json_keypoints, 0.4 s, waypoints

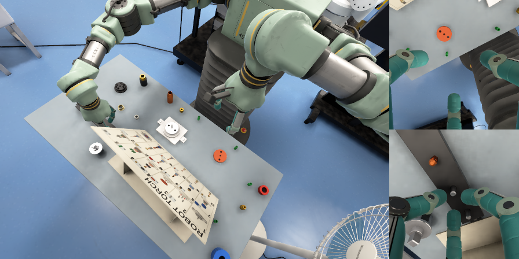R 639 -267 69, 0 0 -100, -52 85 0, 21, tips 0 -18 147, 16 9 146, -16 9 146. L 438 109 326, 0 0 -100, 0 -100 0, 68, tips 0 42 147, 36 -21 147, -36 -21 147. Base. Camera 723 143 744, -40 -17 -90, -62 78 12
{"right": {"points": [639.3, -266.4, 189.2, 649.3, -284.3, 69.2, 628.2, -249.5, 69.2], "thumb": [0.0, -18.5, 146.6], "index": [16.0, 8.9, 146.3], "middle": [-16.0, 8.9, 146.3]}, "left": {"points": [437.7, 108.8, 445.8, 437.6, 65.1, 325.8, 437.5, 152.8, 325.9], "thumb": [0.0, 41.9, 146.7], "index": [36.3, -20.9, 146.8], "middle": [-36.2, -20.9, 146.8]}, "base": [0.0, 0.0, 0.000]}

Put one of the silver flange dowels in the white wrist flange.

{"right": {"points": [639.9, -267.3, 152.1, 650.8, -284.7, 32.1, 629.5, -249.8, 32.1], "thumb": [0.0, -18.3, 146.5], "index": [16.3, 9.0, 146.5], "middle": [-16.3, 9.0, 146.5]}, "left": {"points": [437.9, 108.8, 445.8, 437.7, 65.0, 325.7, 437.6, 152.8, 325.8], "thumb": [0.0, 42.0, 146.0], "index": [36.6, -21.1, 146.9], "middle": [-35.9, -21.4, 146.9]}, "base": [0.0, -0.1, 0.000]}
